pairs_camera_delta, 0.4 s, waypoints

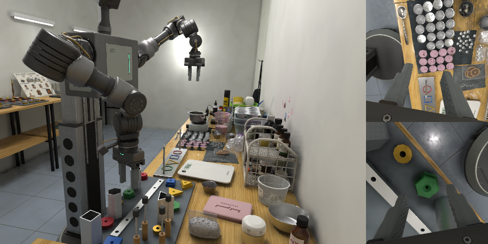R -183 202 822, -4 97 24, -77 -18 61, 52. L 63 -251 1424, -4 97 24, 87 15 -47, 40. Base. Camera 461, 4 -97 -24

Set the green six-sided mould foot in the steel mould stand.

R: position x=-1 y=+35 z=+8 rotation rx=-0.1 ry=+0.5 rz=-0.1 | L: position x=+0 y=+0 z=+0 | base forward=+0 left=+0 turn_left=+0.0
